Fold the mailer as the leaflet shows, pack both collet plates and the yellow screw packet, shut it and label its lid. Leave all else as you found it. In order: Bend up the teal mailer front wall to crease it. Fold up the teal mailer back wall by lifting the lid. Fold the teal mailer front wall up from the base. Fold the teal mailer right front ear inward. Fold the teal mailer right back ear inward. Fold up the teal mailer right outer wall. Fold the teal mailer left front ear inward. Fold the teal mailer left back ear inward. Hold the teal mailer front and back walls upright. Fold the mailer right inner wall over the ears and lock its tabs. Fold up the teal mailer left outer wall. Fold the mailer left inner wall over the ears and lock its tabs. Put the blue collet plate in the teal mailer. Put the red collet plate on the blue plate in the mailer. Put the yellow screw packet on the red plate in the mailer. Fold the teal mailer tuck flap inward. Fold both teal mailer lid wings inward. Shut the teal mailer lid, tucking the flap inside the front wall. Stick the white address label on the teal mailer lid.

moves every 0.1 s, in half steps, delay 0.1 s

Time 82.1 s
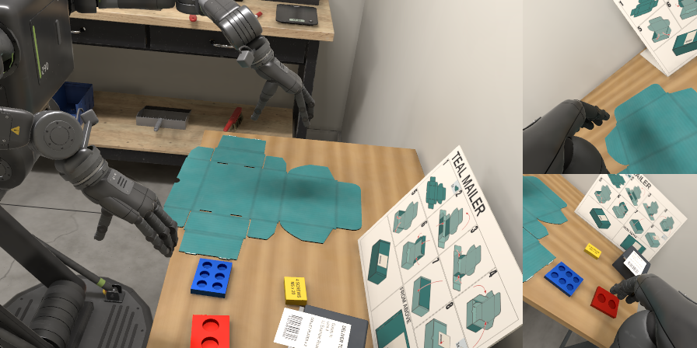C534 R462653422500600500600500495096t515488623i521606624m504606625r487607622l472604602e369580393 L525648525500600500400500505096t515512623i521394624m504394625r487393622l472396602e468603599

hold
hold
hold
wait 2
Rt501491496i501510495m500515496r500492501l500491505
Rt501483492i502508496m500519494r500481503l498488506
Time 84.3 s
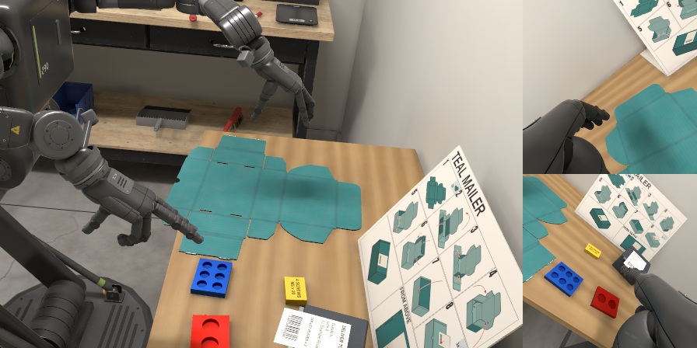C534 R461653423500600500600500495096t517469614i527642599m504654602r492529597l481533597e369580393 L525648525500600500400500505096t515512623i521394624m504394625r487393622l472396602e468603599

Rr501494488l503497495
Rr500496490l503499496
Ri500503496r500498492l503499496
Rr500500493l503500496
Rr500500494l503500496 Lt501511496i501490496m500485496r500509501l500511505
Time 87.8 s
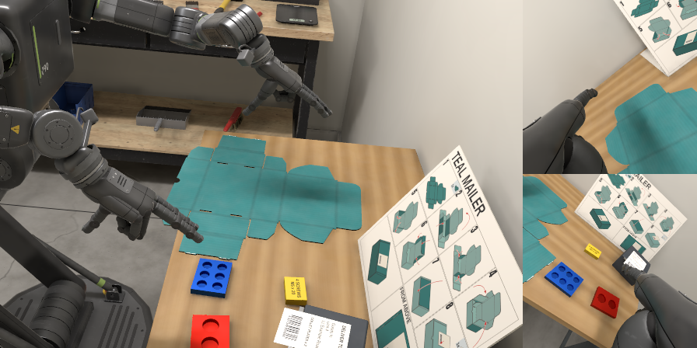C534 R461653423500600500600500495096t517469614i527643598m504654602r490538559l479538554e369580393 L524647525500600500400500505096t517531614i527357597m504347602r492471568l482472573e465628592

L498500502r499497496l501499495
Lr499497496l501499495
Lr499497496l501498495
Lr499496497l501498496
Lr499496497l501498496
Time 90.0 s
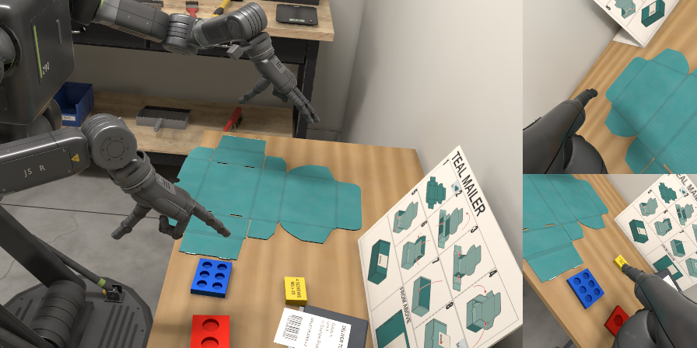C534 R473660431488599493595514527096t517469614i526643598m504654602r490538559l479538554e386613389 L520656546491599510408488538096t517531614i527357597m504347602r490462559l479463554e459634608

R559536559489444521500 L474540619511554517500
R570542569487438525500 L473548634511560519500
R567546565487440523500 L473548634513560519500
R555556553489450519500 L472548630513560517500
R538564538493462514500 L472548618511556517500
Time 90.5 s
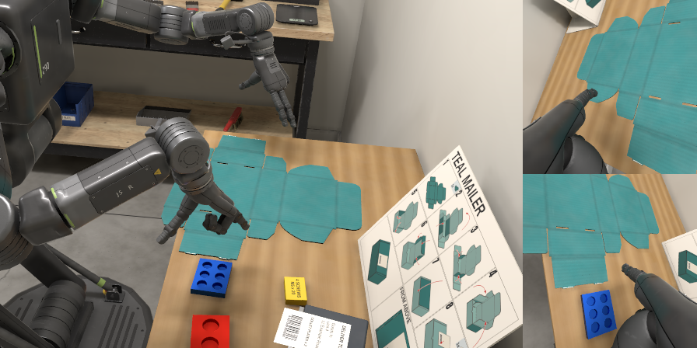C534 R488671445477594475567534565096t517469614i527643598m504654602r490538559l479538554e418639406 L514667577485595527440470574096t517531614i527357597m504347602r490462559l479463554e448634628

R519568519496478508500 L473554593509546514500
R506562508 L481560563506532510500
R500540500 L490564533
L497560512502506502500
L498538502
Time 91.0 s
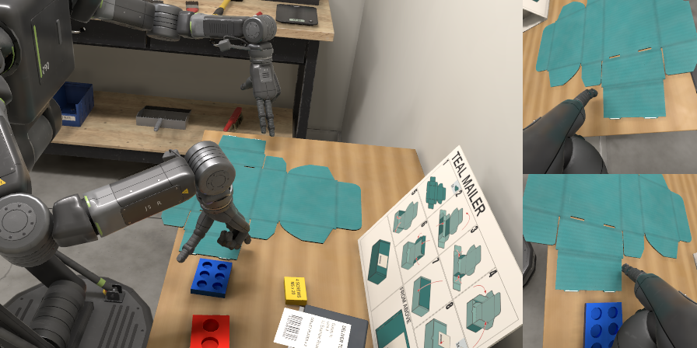C534 R491683447476593471559538571096t517469614i527643598m504654602r490538559l479538554e422643411 L510680592485593534461463584096t517531614i527357597m504347602r490462559l479463554e444636633

R498498500
L498500500
hold
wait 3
R498498498 L498498498
hold
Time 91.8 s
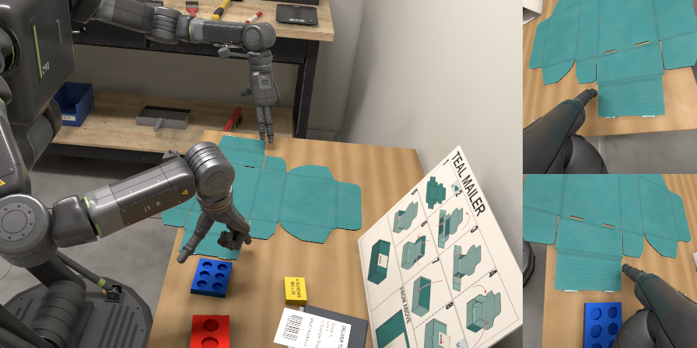C534 R491683447476593471560537571096t517469614i527643597m504654602r490538559l479538554e421643411 L510684592485593534462463584096t517531614i527357597m504347602r490462559l479463554e443638632

hold
hold
R498500500 L500500500
R498510502 L500510500
R498520502 L500518502
R498518504 L498518502
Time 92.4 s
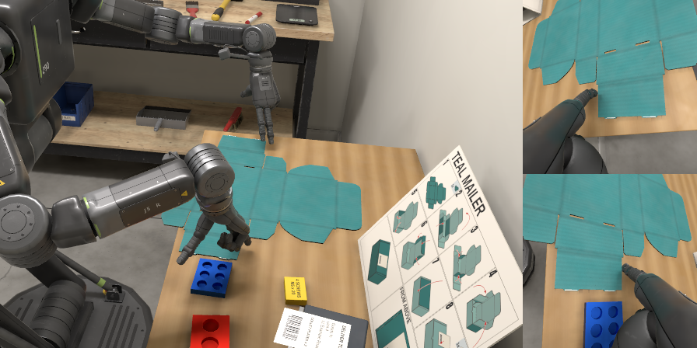C534 R491685447476593471560538571096t517469614i527643597m504654602r490538559l479538554e421643411 L510685592485593534462463584096t517531614i527357597m504347602r490462559l479463554e443638632

R498508502
L498502500
R496500500 L494500502
R490500500500498500500 L482502503
R482502503500496500500 L468502506500496500500
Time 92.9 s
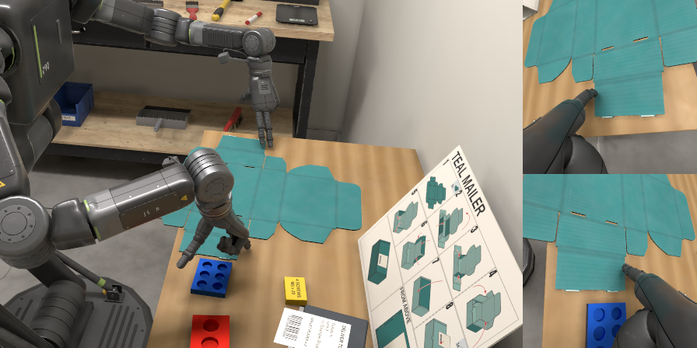C534 R490687447476593471559538571096t517469614i527643597m504654602r490538559l479538554e420644411 L509687592485593534462463584096t517531614i527357597m504347602r490462559l479463554e442639632

R474502505500494500500 L452502508
R470502505500494500500 L442500509500494500500
R468500506500494500500 L436502511500494500500m500500499
R466502506500494500500m500501498 L434502509500494500500m500498497
R466502508500494500500m500503495 L436504509500494500500m500497495
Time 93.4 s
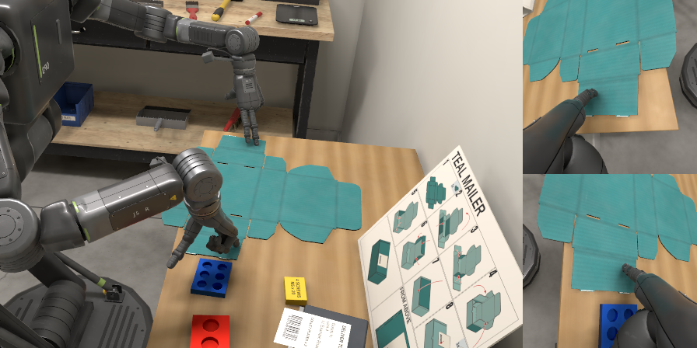C534 R484688449477593470556537574096t517469614i527644597m504654601r490538559l479538554e416644408 L497688594484593534458463583096t517531614i527357597m504346601r490462559l479463554e432639641

R468502508500494500500m501503494 L440502509500494502500m501499498
R472502507m501500499 L448500509500494502500m501502502
R478500503500496500500m501498503 L458500506m501505506
Rm500497505 L474500501m501507509
R494500500m500497505 L488500501m500506508
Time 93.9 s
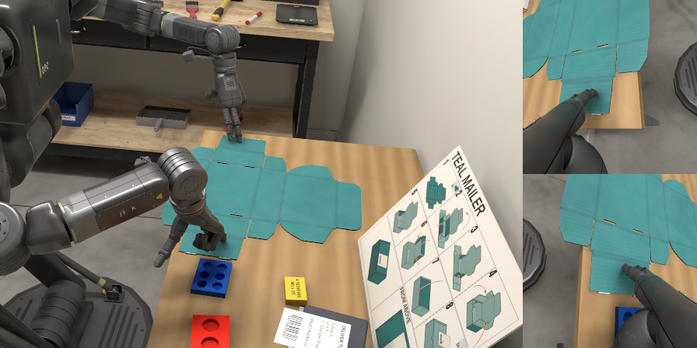C534 R478688450479593470553537576096t517469614i527644597m505656599r490538559l479538554e412644406 L486688595483593533455463581096t517531614i527357597m504346601r490462559l479463554e424638647

R498500500m499495507
Rm499493509 Lm501505507
Rm500491510 L498502502502500502500m502505506
R510492498498502502500m500494506 L512494499m502505505
R528482493498506502500m501500499 L534480496502504500500m502496495
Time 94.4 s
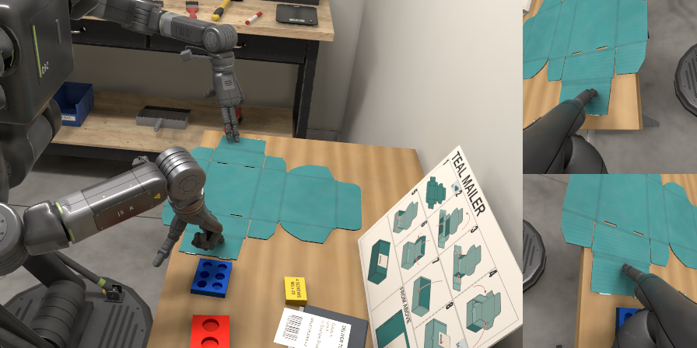C534 R478688450479593470553536576096t517469614i527644597m504653603r490538559l479538554e412644406 L485688595483593532454464581096t517531614i527357597m504348604r490462559l479463554e424638647

R553480487498510502500m501504494 L564478491502508500500m501494493
R575488484498512502500m500505494 L589484486502508500500m499494493
R567496487498510502500m500501498 L601494485502508502500m499496495
R540498492m500499501 L603498485500510502500m498499499
Rm500499502 L578498488m499500500
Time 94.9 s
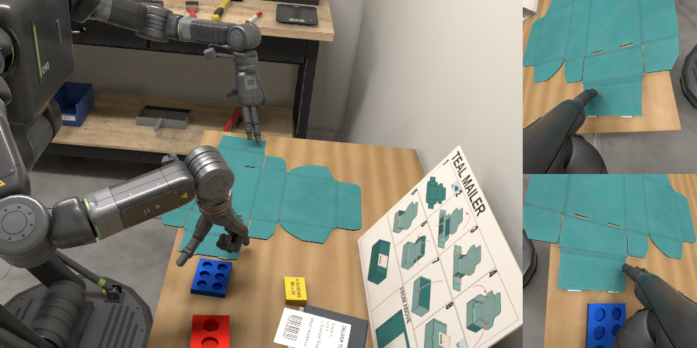C534 R492685447475592471558538572096t517469614i527644597m505654601r490538559l479538554e422643412 L506685593484593534460463584096t517531614i527357597m505343598r490462559l479463554e439639635

L538496494m499502502
L508496500502502498500
Lm500502502
hold
hold
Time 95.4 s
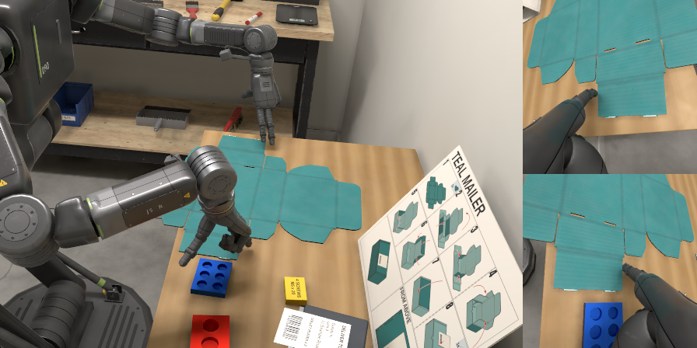C534 R492685447476592471558538572096t517469614i527644597m505654602r490538559l479538554e422643412 L511685592485593534462462584096t517531614i527357597m504346601r490462559l479463554e443639631

hold
hold
R498498500 L498498500
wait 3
R498506500 L498506500
R496516500 L494516500
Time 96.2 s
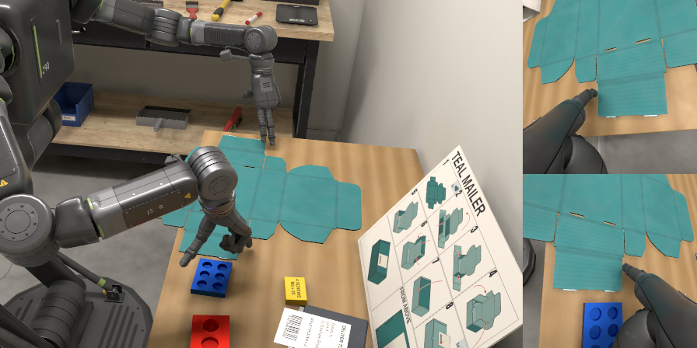C534 R492685447476592471558538572096t517469614i527644597m505654602r490538559l479538554e422643412 L511685592485593534462462584096t517531614i527357597m504346602r490462559l479463554e443639631

R494520502 L494520500
L494512500
R496504500 L498504500
Rm500499500 L498502500
R494500500m500500499 L490502502500498500500
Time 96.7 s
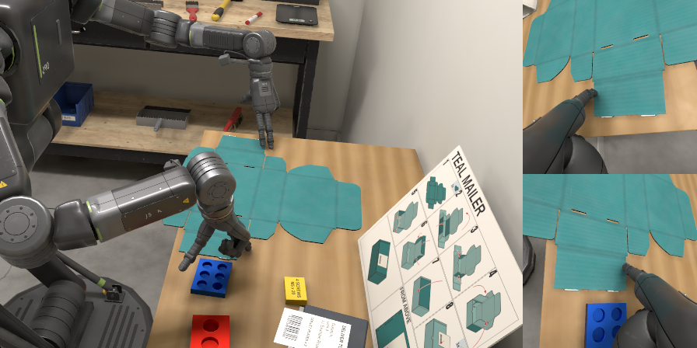C534 R491688447476593471559538572096t517469614i527644596m504654601r490538559l479538554e421645412 L510688592485593534462462584096t517531614i527357597m504346602r490462559l479463554e443640631

R488500503 L474502505m500501501
R478500505498496500500m500498501 L458502508500496500500
R470500507498494500500m501497503 L446500511500494500500m501503503
R466498508500494500500m501496506 L438500511500494500500m502504504
R466500506500494502500m502495507 L434500511502494502500m502505505
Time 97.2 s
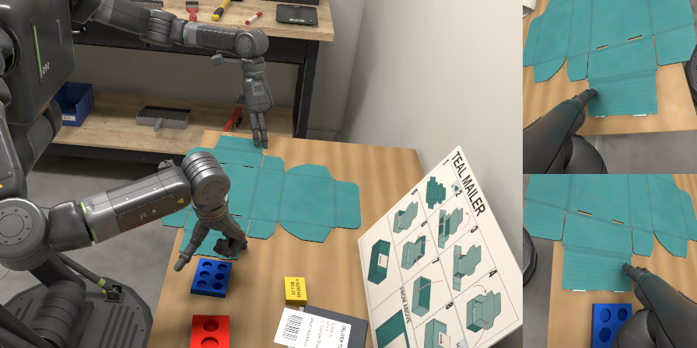C534 R488689448477593470557538573096t517469614i527644596m504654600r490538559l479538554e418645410 L503689593485593533459463583096t517531614i527357597m504346601r490462559l479463554e435641637

R466500506500494502500m502494507 L436500509502494502500m503504505
R468502508498494502500m503494507 L438502509502494502500
R470502505498494502500m504496505 L442502511500494502500m502502504
R472502505498494502500m504498503 L450502508m502502503
R480502503m504499501 L464502508502498502500m501502502
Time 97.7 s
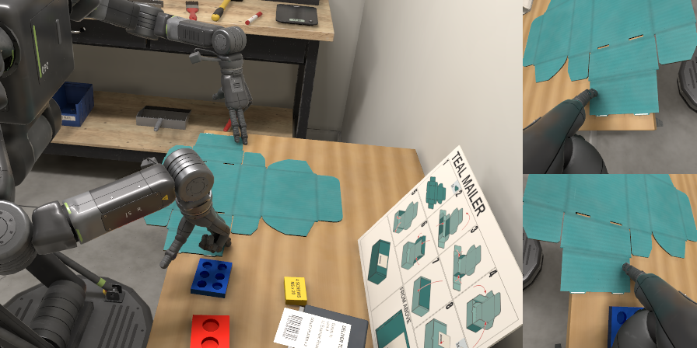C534 R481688450479593470554537576096t517469614i527644596m505652604r490538559l479538554e413644407 L489689595483593532455464581096t517531614i527357597m505347602r490462559l479463554e425639646

R488502503m503504494 Lm500502502
Rm501506492 Lm500495494
Rm500506492 Lm499494493
Rm498505492
Rm496505492 L502498500m499495492
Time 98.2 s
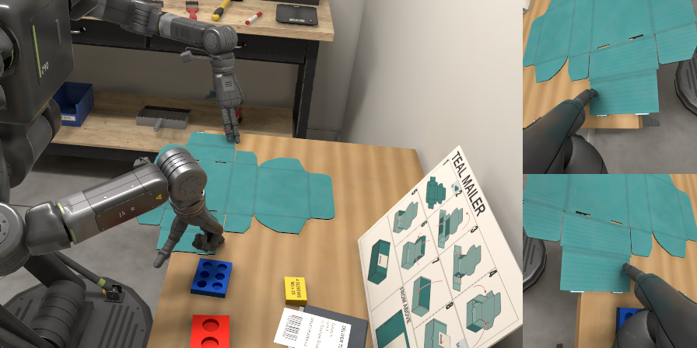C534 R479689450479593469553537576096t517469614i527645596m506657598r490538559l479538554e413644407 L485689596483593533454463581096t517531614i527357597m505343598r490462559l479463554e424639647

Rm495505492 L512486497500500500500m499497494
R502496500m495505492 L520474491498502500500m499502502
R510486500m499501498 L529460473496512506500m500505508
R510476500m502497504 L534458450495522516500m501506509
R478468501504498498500m503495507 L546466422493532526500
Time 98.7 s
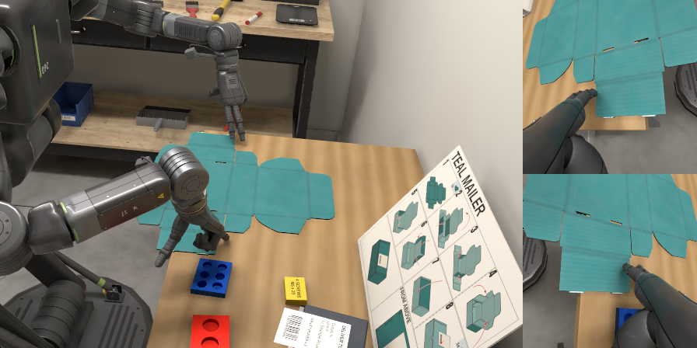C534 R479688450478592469553538576096t517469614i527645596m501661592r490538559l479538554e413644407 L488686594482593532457463582096t517531614i527357597m503342596r490462559l479463554e427639645

R436470505508498496500m503498502 L557480403494540532500m501502502
R394484507510498494500 L561490393492544534500m500497496
R376496510512496493500 L559494393492542534500m500495494
R374504512512496493500m500503496 L551500403493536530500
R386506512512496493500 L546504416495532526500
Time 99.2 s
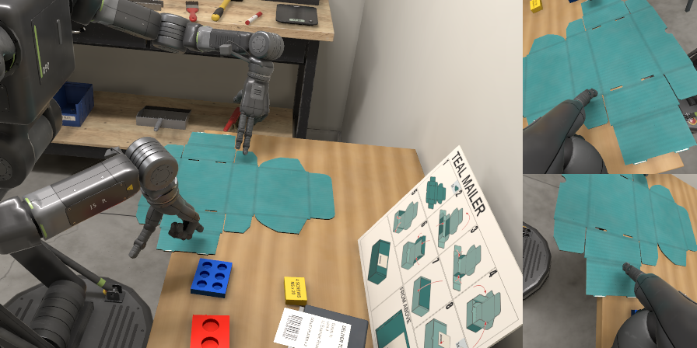C534 R464684452482595474553532579096t517469614i527645596m505653602r490538559l479538554e400638399 L501681572469589534494463593096t517531614i527357597m504347603r490462559l479463554e452639618

R391512517514496493500 L533518436497524518500m500500499
R385520526518496491500m500502497 L520534461497516512500m500501501
R384532542523494489500 L507544488m500502502
R389544558529492485500 L502542500
R411562570531490482500 L500534504
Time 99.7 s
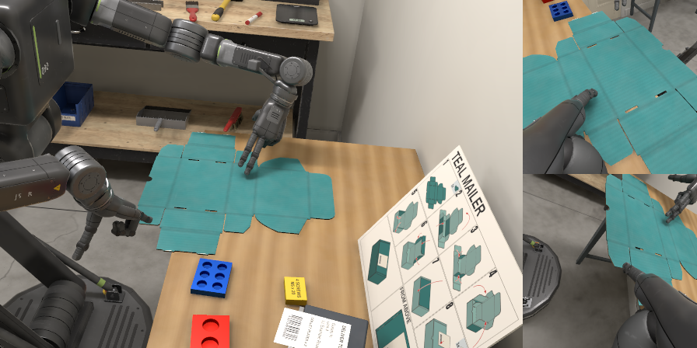C534 R435689458491599487551515585096t517469614i527645596m504653602r490538559l479538554e382606389 L508687558462585537516466593096t517531614i527357597m504346601r490462559l479463554e463633591

R446580575531490482500 L500528502m499502502
R482594575529492485500 L498528500m495505505
R510600572523494487500 Lm490508509
R527588569519496489500e490638541 Lm485512513
R543564562514496491500 Lm485510512
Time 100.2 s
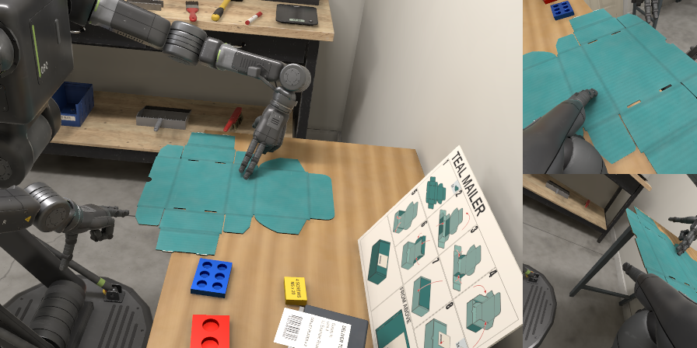C534 R427709476504599510545490588096t517469614i527645596m504653603r490538559l479538554e377631394 L509690558463587533516471594096t517531614i527357597m510344598r490462559l479463554e463634591

R552536547 L496516504m485511512
R558512537 Lm486512513
R547500524 Lm486512512
R529496513502500500500 Lm485509509
Lm485502501
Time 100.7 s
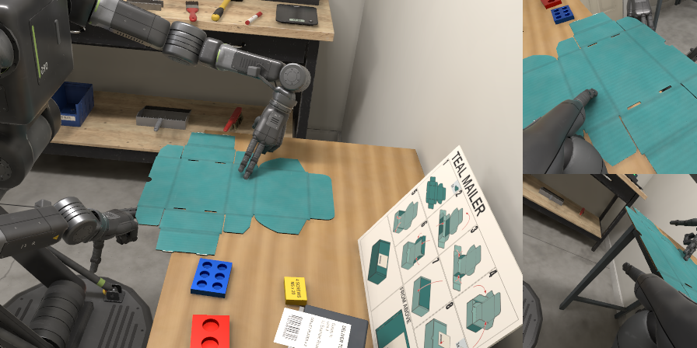C534 R438716485507599514544484588096t517469614i527645596m504653603r490538559l479538554e381644400 L509690558464588531516473595096t517531614i527357597m506347603r490462559l479463554e463634591

Lm485495492
hold
R506492502 Lm486496492
R504472498 Lm488497493
R504446494500500500500l499500500 Lm493499497
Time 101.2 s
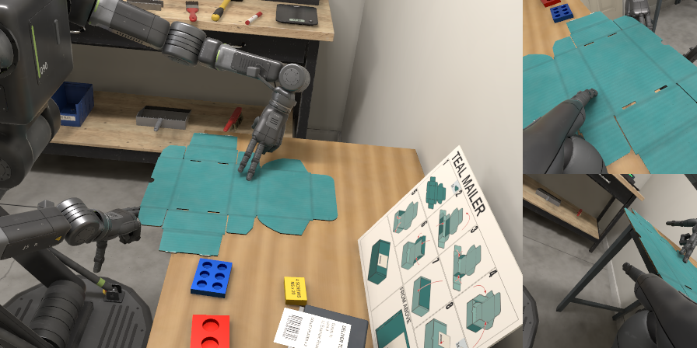C534 R439715486508598516544482588096t517469614i527645596m504653603r490538559l479538554e381644399 L508691559463587533516472594096t517531614i527357597m500339592r490462559l479463554e463635592

R506420492 Lm497501501
R508402494m500504494l501500500 Lm502506510
R518388497m499506492l501500500 Lm506511517
R528382499 Lm508512517
R542382500m498505492 Lm509512517
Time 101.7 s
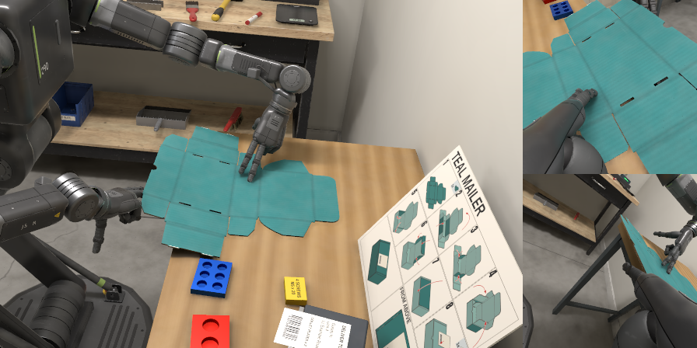C534 R441695484508598516544482588096t517469614i527645596m505655600r490537559l479538554e384632394 L509691558463587533515470594096t517531614i527357597m503337589r490462559l479463554e463635591

R556386499m498505492 Lm508513517
R570398501m498505492 Lm502513517
R582406500 Lm496513517
R594418499m499505492 Lm487513517
R602428499m499502496 Lm485513517
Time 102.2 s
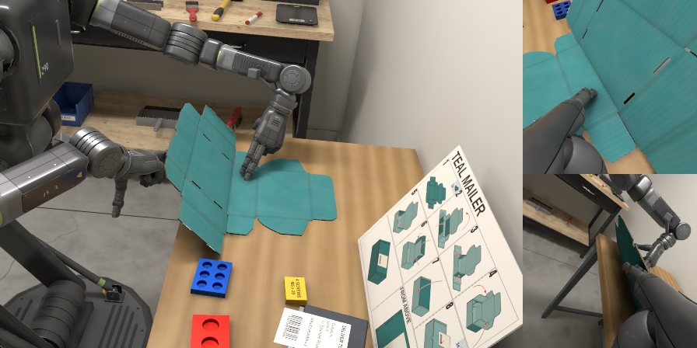C534 R456671483508598515544483588096t517469614i527645596m504660593r490537559l479538554e396633396 L509691557463587533515471594096t517531614i527357597m512340594r490462559l479463554e463635591

R610446499m499500500 Lm485514516
R616458498m499495506 Lm485513515
R614476498m499489514 Lm485510511
R602488499m498486516 Lm485507507
R570498501m498486514 Lm485504504
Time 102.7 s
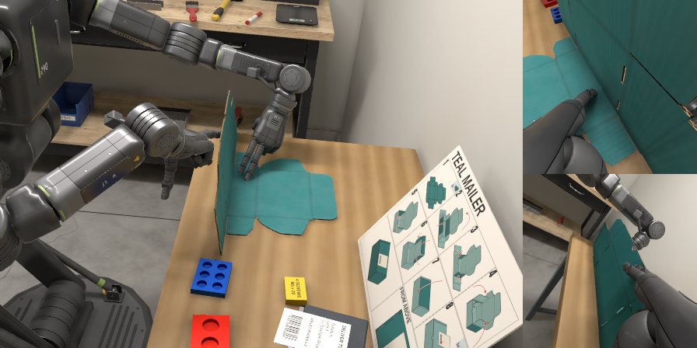C534 R479660483508598516543482588096t517469614i527645596m505656598r490537559l479538554e412639403 L508690557463587532517472595096t517531614i527357597m506343597r490462559l479463554e463635591

R528502501m497488511 Lm485502501
R464504502m496497503 Lm485501499
R414506502m496505496 Lm485503502
R384514506m497513487 Lm485504504
R380526506m500514484 Lm486505505
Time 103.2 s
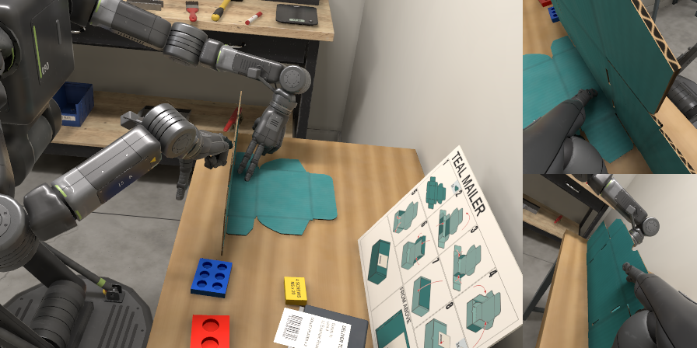C534 R478661483508598516544482588096t517469614i527645596m502646610r490537559l479538554e409638402 L508691558463587533518471594096t517531614i527357597m504339592r490462559l479463554e463635591

R384544508m502513483 Lm486506507
R392558505m505511484 Lm487507509
R402572507m505505493 Lm488508510
R414574504m501496506 Lm488510512
R444552505m499491512 Lm489513515
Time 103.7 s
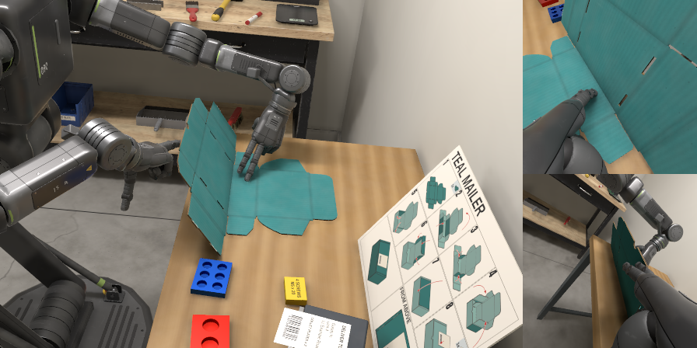C534 R452674484509598516544482588096t517469614i527645596m507663589r490537559l479538554e390630394 L508691558464587533518471594096t517531614i527357597m504339592r490462559l479463554e463635591

Rm498492511 Lm490514516
Lm490514516
Lm491514516
Lm491514516
hold
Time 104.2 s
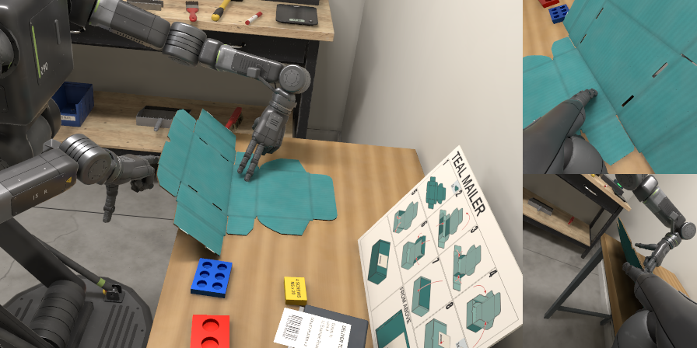C534 R447678484508598516544482588096t517469614i527645596m505654602r490537559l479538554e388629393 L508690557464587533517472594096t517531614i527357597m505341595r490462559l479463554e463635591

hold
R504500504 Lm490514516
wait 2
Lm490512513
Lm489510512
Lm489508509
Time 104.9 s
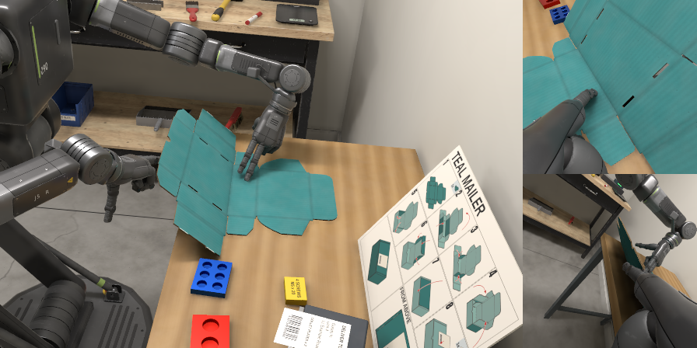C534 R448679484508598516544482588096t517469614i527645596m505653602r490537559l479538554e388630394 L508690557464587532517472595096t517531614i527357597m504342597r490462559l479463554e463635591

R503504480498496500500 L498506510510498500500t498481509i496523521m499556529r500499534l501502525
R505512438496488502500 L500492504502498498500i495534526m500564530r498463562l498481550
R509516397492482504500 L500468506498496498500m499564527r494431558l493442549
R514512381490482504500 L495452516504496500500i498520510m496547512r498438531l492435526
R518500387490482502500 L488440533500488494500i499508504m498526502r500466504l494452500
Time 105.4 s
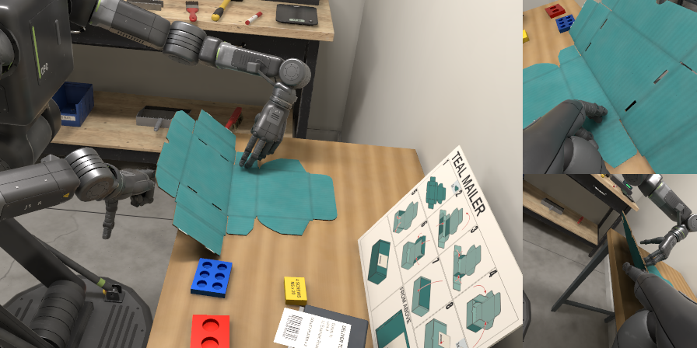C534 R448681471505599513537486592096t517469614i527645596m505654602r490537559l479538554e386620391 L509687557464589528516476596096t515513623i522388622m505400625r486418623l475430609e463635593

R521490397488484503500 L477442557489476487500m500496501r502486498l499483495e460516616
R524480409486486505500 L462458586481462481500m500486500l500494497
R535460428476488507500 L455466602473452479500m500483500r500494499l501496498
R547440446466490510500 L453472604469446481500l500497498
R569434475455498514500 L462476586470442497500
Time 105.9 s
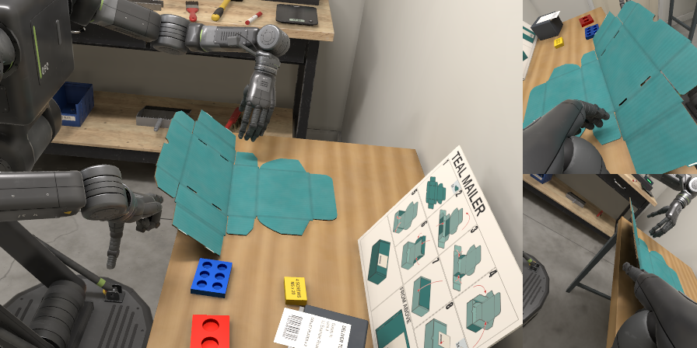C534 R456675447500600498525502597096t517469614i527645596m505653602r490537559l479538554e386614390 L501675575473596504484491598096t515512623i521394624m504395626r488393622l473398604e445641627

R586446500449506515500 L475482557475440515500m500499500
R599476517449514515500 L491490526478444533500
R595506519453516512500 L500494510480446543500
R571536518464512510500 L504496500480450549500
R543552514476508505500 L502496496480450549500
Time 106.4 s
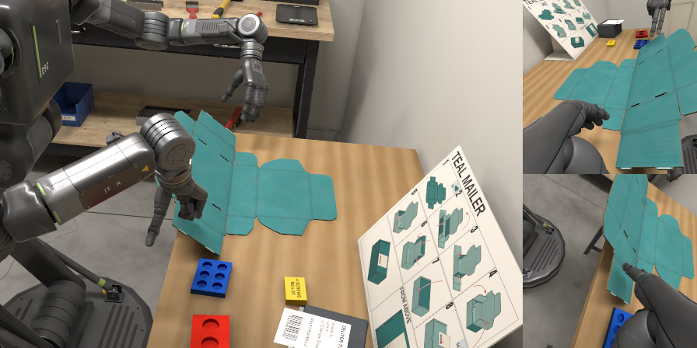C534 R476671447487592463530539587096t517469614i527645596m505654602r490537559l479538554e415634402 L498672581456585471442498581096t515512623i521394624m504394626r488393622l473399604e434644636

R516556507 L498496496480452549500
R502554502 L496494496480452549500
R498550500 L498496496480450549500
R498550500 L500496494480450547500
R500550502500500500500 L506498494482450549500
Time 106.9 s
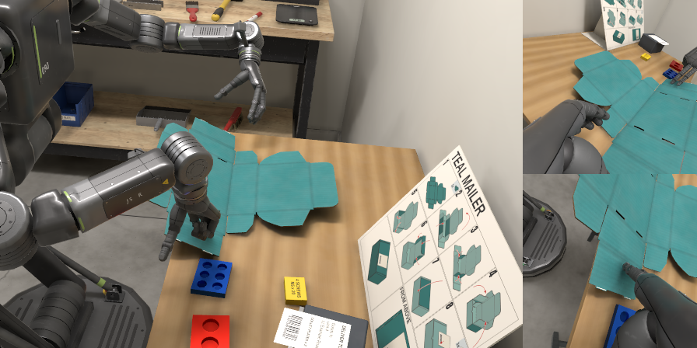C534 R478684448485590459531543584096t517469614i527645596m505654602r490537559l479538554e416639405 L498670578446557438418480554096t515512623i521394624m504394626r488393622l473399604e429648637

R498550502m499500500 L512498493482452549500
R498546500m499499501 L526500491480452549500e486506503
R496552498m497496505 L537504488480450549500
R496548498m496490511 L549506486480450549500
Rm495489513 L557508485480450549500
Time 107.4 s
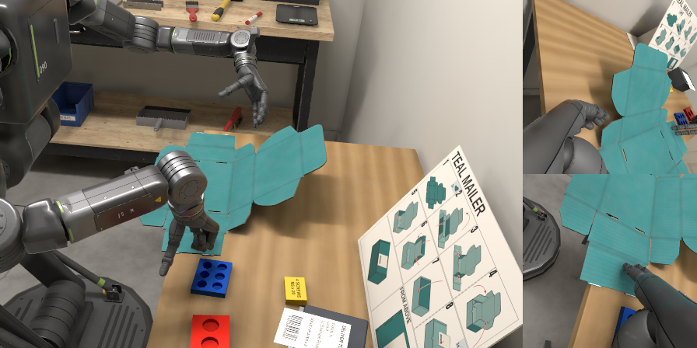C534 R478690448490593466534536587096t517469614i527645595m505660593r490537559l479538554e412641405 L504669575459526412416452525096t515512623i521394624m504394626r488393622l473399604e426650637

Ri501503495 L561506485480450549500
Ri501505493m495488514 L561508481482450549500
Ri502505493m495488514 L559518469484456545500
Ri501504493m494488514 L552530461486462539500
Ri500498502m494490512 L536526468489476525500
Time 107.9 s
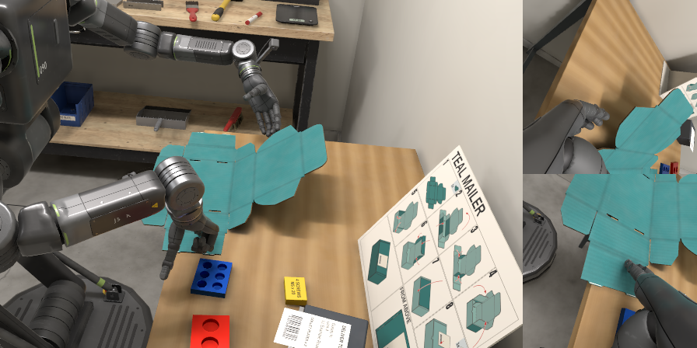C534 R478691448491594468533533588096t517469614i528649589m504659594r490537559l479538554e411641404 L518672568490502401433426505096t515512623i521394624m504394626r488393622l473399604e429653633

Ri499496505
Ri499498503m494492511
Ri500501498m494493509
Ri500505493m494493510
Ri500505493m496489514
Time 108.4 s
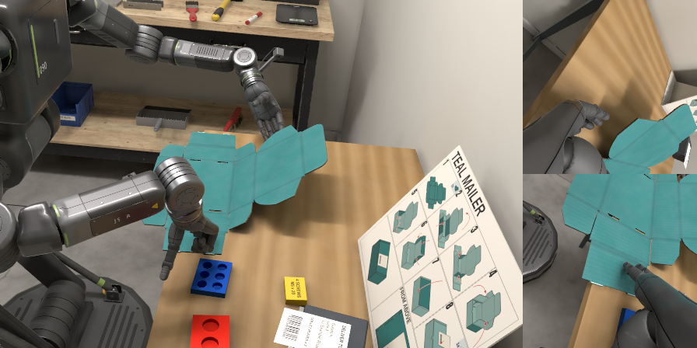C534 R478691448491594468533533588096t517469614i527646594m503661592r490537559l479538554e411641404 L520673567495500400436423504096t515512623i521394624m504394626r488393622l473399604e430653632

Ri501505493m498487516 L504502500
Ri502503494m501488517 L506502500
Ri501497504m503487517 L508504502
Ri499493509m504487517
Rm505487517
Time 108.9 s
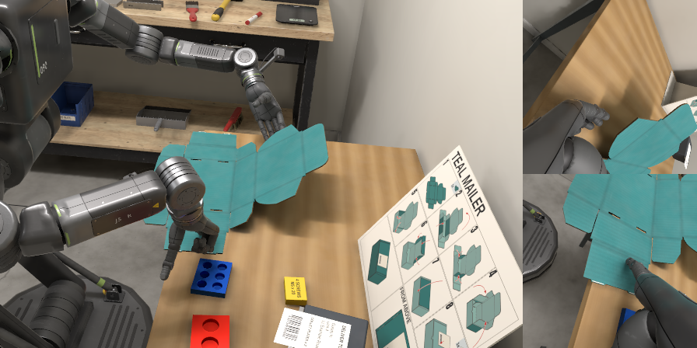C534 R479691448491594467534534588096t517469614i528648591m504662589r490537559l479538554e411641405 L521673567495500400436423504096t515512623i521394624m504394626r488393622l473399604e430653631

Ri499495507m505487517
Ri499493509 L502500500
Ri498493509 L502500492496504500500
Ri497490511m502487516 L501500472482516497500
Ri497488512m501487516 L500498450468528494500
Ri497491509m501487516 L495494434459536490500
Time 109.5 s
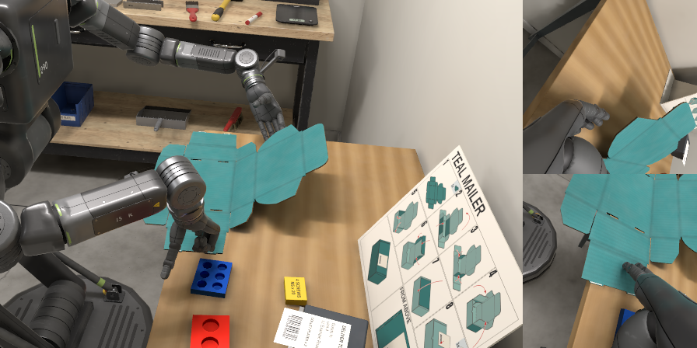C534 R479691449491594467534534588096t517469614i527644596m505661592r490537559l479538554e412641405 L520673564489493401436424513096t515512623i521394624m504394626r488393622l473399604e433656626

Rm501486516 L487490437461534486500
Ri497494506m501486516 L473486445467532478500
Ri498494505 L462482462474528467500
Ri498495504m500487515 L453482482482524457500
Ri498496504m501488514 L448484497486520451500
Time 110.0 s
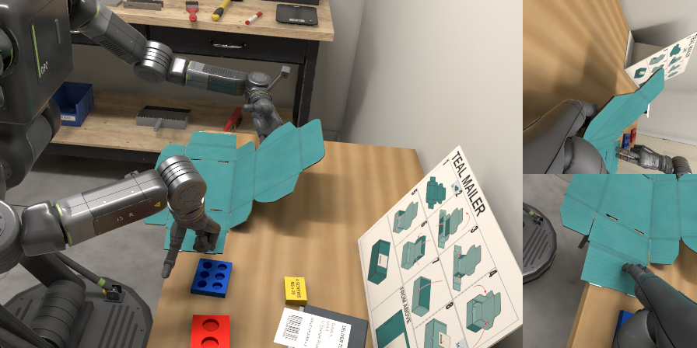C534 R479691449491594468534533588096t517469614i526643598m504659593r490537559l479538554e412641405 L514670553462472412433442546096t515512623i521394624m504394626r488393622l473399604e438659614

Ri499497503m501489514 L446488503489518446500
Ri500498503m501490513 L448494503491516446500
Ri501497505m501490513 L452500500493516446500e486508505
R492528494479500513500i501495507 L456504500495518446500i500501501e494504502
Ri502494507m501488515 L460508502497522446500e502500500
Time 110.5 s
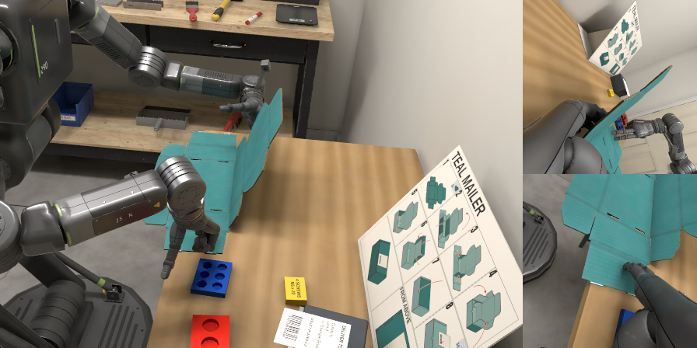C534 R479691449490594467534534588096t517469614i526645596m504661591r490537559l479538554e412641405 L500668553439488421424481562096t515512623i521393624m504393626r488393622l473399604e434663614

Ri502493508m501487516 L462512502497522446500i500502501e506500496
Ri503499501m501487516 L466514500499524448500m500501499
Ri503505493m501487516 L468514500502524450500
Rm500487515 L472516499504526450500
Ri502505493m499487516 L474518501508526450500i499502500
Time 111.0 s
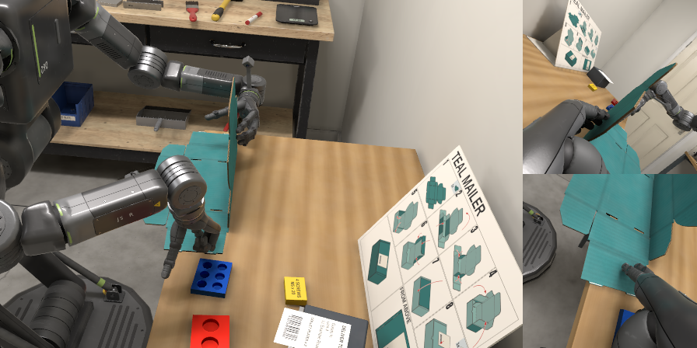C534 R479691449490594467534534588096t517469614i528644596m505660592r490537559l479538554e412641405 L491671554428514432433510574096t515512623i522394624m504394625r488393622l473399604e435662613

Ri500505493m498487516 L476518501510526451500m500500501
Ri499504493m498487516 L478516501512526451500
Ri498501498 L480518501514528453500
Ri498498503m498487516 L484518501518526453500
Ri499498504m499489515 L484520499520526453500i499503501
